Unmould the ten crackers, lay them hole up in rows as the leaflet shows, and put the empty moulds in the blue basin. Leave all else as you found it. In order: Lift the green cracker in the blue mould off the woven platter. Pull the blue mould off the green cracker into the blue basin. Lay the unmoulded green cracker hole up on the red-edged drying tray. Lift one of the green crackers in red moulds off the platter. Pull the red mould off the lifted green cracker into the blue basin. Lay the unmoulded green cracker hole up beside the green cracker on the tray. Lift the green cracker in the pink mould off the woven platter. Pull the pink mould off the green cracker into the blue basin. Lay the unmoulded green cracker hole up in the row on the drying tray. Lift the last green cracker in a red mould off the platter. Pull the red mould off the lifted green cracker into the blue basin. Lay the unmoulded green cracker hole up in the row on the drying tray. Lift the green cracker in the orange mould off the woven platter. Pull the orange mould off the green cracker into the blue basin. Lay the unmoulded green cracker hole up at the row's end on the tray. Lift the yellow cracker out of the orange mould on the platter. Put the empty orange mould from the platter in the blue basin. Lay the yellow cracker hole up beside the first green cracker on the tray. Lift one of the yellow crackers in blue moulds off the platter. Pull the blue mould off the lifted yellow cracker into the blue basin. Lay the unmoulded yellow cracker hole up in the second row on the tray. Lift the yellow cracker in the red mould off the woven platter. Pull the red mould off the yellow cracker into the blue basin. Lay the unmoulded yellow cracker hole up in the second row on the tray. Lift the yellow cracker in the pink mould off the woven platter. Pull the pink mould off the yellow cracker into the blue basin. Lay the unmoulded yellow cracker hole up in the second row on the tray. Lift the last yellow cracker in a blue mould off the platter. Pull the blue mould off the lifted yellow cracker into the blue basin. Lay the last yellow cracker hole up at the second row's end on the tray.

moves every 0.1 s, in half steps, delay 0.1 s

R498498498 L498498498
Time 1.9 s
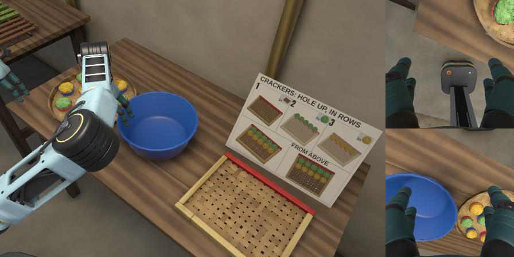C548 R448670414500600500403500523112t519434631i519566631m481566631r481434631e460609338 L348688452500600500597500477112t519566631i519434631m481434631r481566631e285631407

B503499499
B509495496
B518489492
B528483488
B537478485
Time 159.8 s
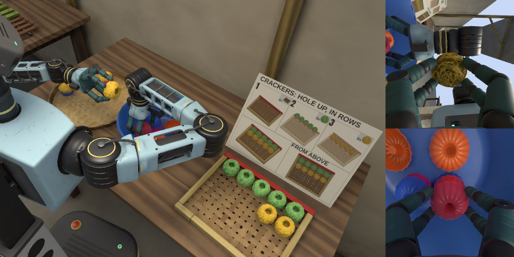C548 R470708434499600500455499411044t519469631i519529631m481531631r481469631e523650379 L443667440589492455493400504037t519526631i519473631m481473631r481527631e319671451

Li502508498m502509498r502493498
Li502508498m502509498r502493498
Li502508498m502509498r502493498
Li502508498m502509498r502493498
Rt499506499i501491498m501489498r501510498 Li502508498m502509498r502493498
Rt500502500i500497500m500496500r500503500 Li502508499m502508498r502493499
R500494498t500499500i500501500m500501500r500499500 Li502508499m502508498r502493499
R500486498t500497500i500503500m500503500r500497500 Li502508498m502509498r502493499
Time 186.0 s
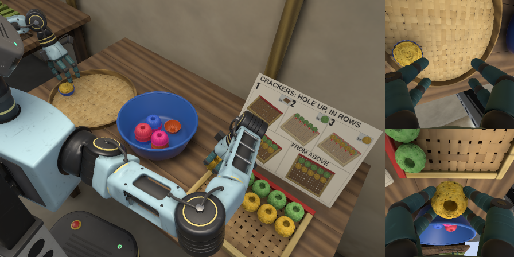C548 R535691387474595516439497421037t519473631i519526631m481525631r481474631e515632310 L393691482528594483575467443063t519539631i519460631m481460631r481540631e311646453

R592542447475504462500e504500506 L444564548527504542500
R567548461479504467500e507504508 L451570542523504536500
R540548475484502473500 L460564531518504529500
R517536489491502483500 L477544518511504517500
hold
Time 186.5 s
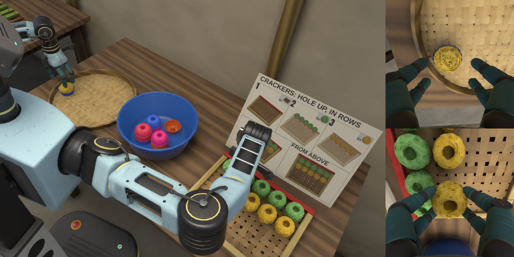C548 R551701378497600502436499423037t519473631i519526631m481525631r481474631e515631311 L382704492502600498579497439063t519539631i519460631m481460631r481540631e314647454

R500504498498500496500t499506499i500491498m500491498r500509498
hold
hold
Rt500506499 L498500498
R498506500 L500508500t500495500i500505500m500505500r500495500
R500520500 L502522500
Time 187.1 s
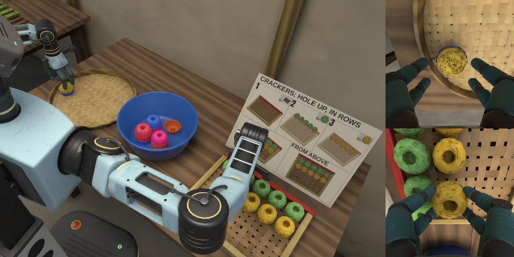C548 R552702377500600500436500423038t519473631i519527631m481525631r481474631e516631312 L381706492500600500578500438063t519539631i519460631m481460631r481540631e315648455

R500534500 L504536502t500495500i500505500m500505500r500495500
R500546500 L504544502t500495500i500505500m500505500r500495500
R498546500 L502538500t500495500i500505500m500505500r500495500
R498534500 L500524498t500495500i500505500m500505500r500495500
R498522498 Lt500495500i500505500m500505500r500495500
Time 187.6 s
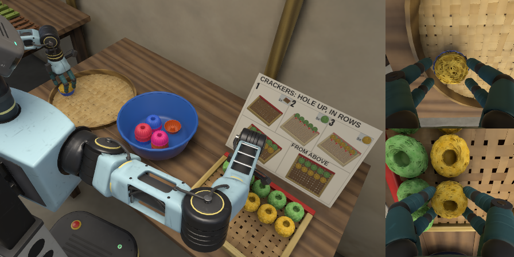C548 R552709378500600500436500423038t519473631i519527631m481525631r481474631e517632313 L382712493500600499578500438048t519532631i519467631m481467631r481533631e316650455

R498514498 Lt500496500i500505500m500505500r500495500
R498512498 Lt500501500i500501500m500505500r500495500
R498510500 Lt500499500i500502500m500502500r500498500
Lt500496500i500507499m500506499r500494499
Lt500492498i500512497m500512497r500488497
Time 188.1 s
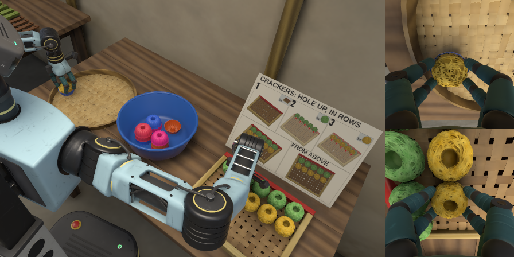C548 R552714378500600500436500423038t519473631i519527631m481525631r481474631e518633314 L382713493500600500578500438043t519529631i519470631m481471631r481530631e316650455

R498500498 Lt500491498i500514496m500514496r500485496
Li500513497
Lt500494499i500510498m500511498r500489498
Lr500490498
Rt500505499i500493498m500493498r500507498 L498498500t499496499i500508498m500508498r500492498
R498498498t500502500i500498500m500498500r500502500 L498484500500500498500e498488500
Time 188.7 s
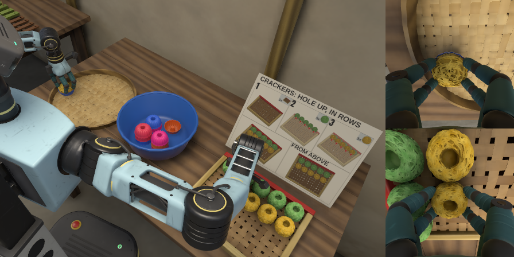C548 R552714378500600500436500423038t519473631i519527631m481525631r481474631e518633314 L382713493500600500578500438038t519527631i519472631m481473631r481528631e316650455

R498494498t500499500i500501500m500501500r500499500 L498466498498500494500
R498486498t500497500i500503500m500503500r500497500 L504438494491498487500t500494499m500509498r500491498
R496474498502500502500t500495500i500505500m500505500r500495500 L511416487484496475500i500510498m500510498r500489498
R488448501509498511500t500491500i500509500m500511500r500490500 L524412476479496465500t500493498i500511497m500512497r500488497
R477426508514498521500t500494500i500507500m500508500r500492500 L535420465475496462500t500492498m500513497r500487497
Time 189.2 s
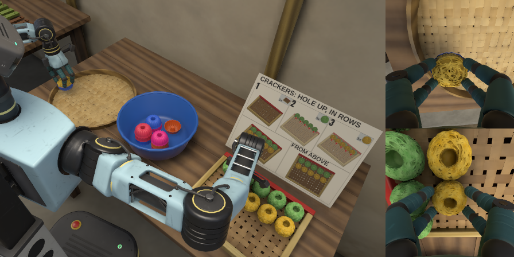C548 R551712378499600500436500423046t519468631i519531631m481530631r481470631e517633314 L384703492509599494579489439038t519527631i519472631m481473631r481528631e314647454

R450422526520496531500r500495500 L547434454473496460500i500512497
R423432544525494536500 L554444450473496458500
R400444558527494540500e498510494 L560454445473496456500
R386450563527494542500e500514496 L562460441473496456500
R381454565527494544500 L562462439473494456500
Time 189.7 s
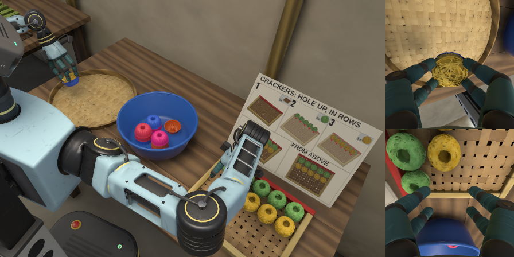C548 R535696387474595517440498420057t519464631i519536631m481536631r481464631e515632310 L396689480540588476571453447038t519526630i519472630m481473631r481527631e310647452

R379456565527494544500 L564464439473494458500
R381456565527494544500 L563466437471494458500
R381454567527494544500 L563466437471496456500
R381456567527494544500 L563466437473496456500
R379456567527494544500 L564466439473496456500
